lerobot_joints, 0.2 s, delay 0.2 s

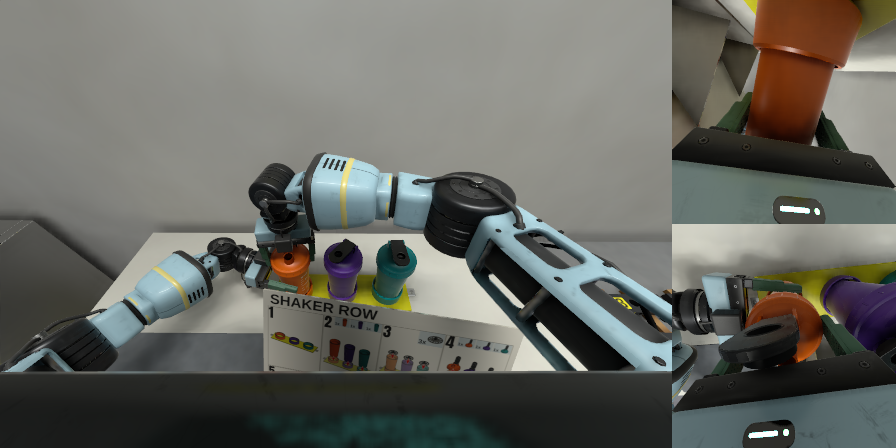R joints 94 -7 -93 70 -94 85 70, 430 111 167, 0 1 -100, 13 -99 -1, 95. L joints 46 36 -55 73 -45 70 80, 428 101 96, -19 -97 -18, 98 -19 1, 78. Torso joints 513. Base. Camera 99 0 616, 71 0 -71, 0 -100 0
{"right_j1.pos": 93.6, "right_j2.pos": -7.0, "right_j3.pos": -93.5, "right_j4.pos": 69.9, "right_j5.pos": -93.5, "right_j6.pos": 85.3, "right_j7.pos": 69.8, "right_grip.pos": 86, "left_j1.pos": 46.2, "left_j2.pos": 35.5, "left_j3.pos": -55.0, "left_j4.pos": 73.4, "left_j5.pos": -45.2, "left_j6.pos": 70.4, "left_j7.pos": 80.2, "left_grip.pos": 71, "t1.pos": 512.9, "forward.pos": 0.0, "left.pos": 0.0, "turn_left.pos": 0.0}

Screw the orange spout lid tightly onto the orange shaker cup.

{"right_j1.pos": 93.0, "right_j2.pos": -6.9, "right_j3.pos": -93.5, "right_j4.pos": 69.6, "right_j5.pos": -93.7, "right_j6.pos": 85.1, "right_j7.pos": 78.1, "right_grip.pos": 71, "left_j1.pos": 45.9, "left_j2.pos": 35.8, "left_j3.pos": -54.8, "left_j4.pos": 74.0, "left_j5.pos": -45.1, "left_j6.pos": 69.7, "left_j7.pos": 80.3, "left_grip.pos": 50, "t1.pos": 512.8, "forward.pos": -0.1, "left.pos": 0.1, "turn_left.pos": 0.0}
